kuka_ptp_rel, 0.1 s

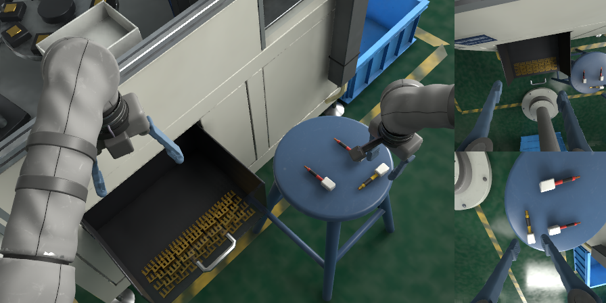R joints 40 22 -75 50 66 -65 -50, 527 -242 112, 7 -7 -99, 97 25 5, 49. L joints 45 29 -42 80 92 -126 75, 588 252 399, 0 0 -100, 0 -100 0, 124. Camera 160 187 1044, 52 -11 -85, -40 -91 -12

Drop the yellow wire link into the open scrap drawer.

R: PTP_REL {A1 -0.14, A2 -1.60, A3 0.14, A4 -4.01, A5 0.03, A6 2.24, A7 -2.78}
